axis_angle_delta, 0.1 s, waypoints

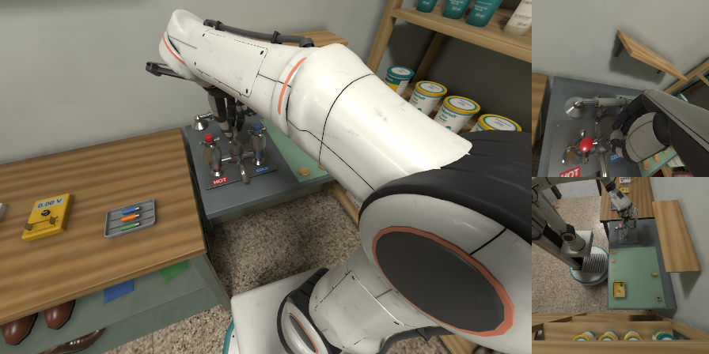R 551 71 1033, 1 0 -100, 81 -59 0, 16, tips 22 48 177, 34 86 178, 9 85 178, -14 61 79, -31 59 72. Base. Head -17 49. Camera 15 134 1416, 63 -20 -75, -30 -96 0

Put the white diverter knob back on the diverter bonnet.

position: -0.3 -0.3 -0.2; rotation: 0.47 0.86 0.17 0.4; gripper: 0.2; thumb: 0.1 2.0 -0.6; index: -0.2 -1.0 -0.3; middle: -0.1 -1.0 -0.4; ring: 0.0 0.0 0.0; little: 0.1 0.0 0.0
base: 0.0 0.0 0.0
head: 0.6 0.3
